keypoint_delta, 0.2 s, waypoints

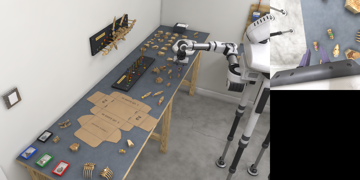R 347 1010 1605, 1 100 1, -96 0 28, 31. Base. Camera 1062, -1 60 80, 100 1 0

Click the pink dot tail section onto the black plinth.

R497516502500501500500501500
